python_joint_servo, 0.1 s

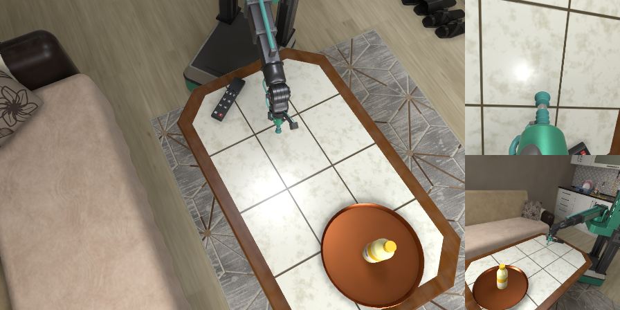R joints -40 76 90 90 1 -58 146, 574 453 672, 24 21 -95, 94 -29 17, 40. Torso joints 507. Camera 1199 592 1985, -32 -18 -93, -46 89 -1
arm.servo_j([-0.701, 1.324, 0.090, 0.090, 0.016, -1.014, 2.544])
arm.gripper.move(0.040)
torso.move(0.507)

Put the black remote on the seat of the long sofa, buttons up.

arm.servo_j([-0.662, 1.322, 0.080, 0.080, 0.015, -1.178, 2.541])
